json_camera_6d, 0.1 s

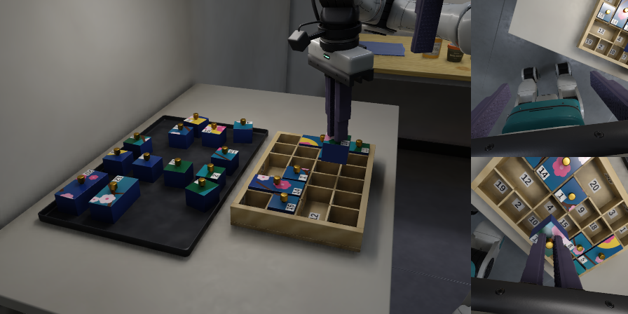R 192 -48 795, 11 84 53, -37 -46 81, 13. L 237 -104 444, 1 88 48, -19 -47 86, 128. Base. Camera 484, -1 -88 -48
{"right": {"position": [0.192, -0.048, 0.795], "rotation": [-0.921, 0.286, -0.265, -0.374, -0.458, 0.806], "gripper": 0.013}, "left": {"position": [0.237, -0.104, 0.444], "rotation": [-0.983, 0.094, -0.160, -0.186, -0.469, 0.863], "gripper": 0.128}, "base": [0.000, 0.000, 0.000]}

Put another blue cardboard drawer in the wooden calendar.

{"right": {"position": [0.216, -0.022, 0.782], "rotation": [-0.922, 0.288, -0.260, -0.369, -0.444, 0.817], "gripper": 0.000}, "left": {"position": [0.237, -0.105, 0.445], "rotation": [-0.983, 0.094, -0.161, -0.186, -0.470, 0.863], "gripper": 0.128}, "base": [0.000, 0.000, 0.000]}
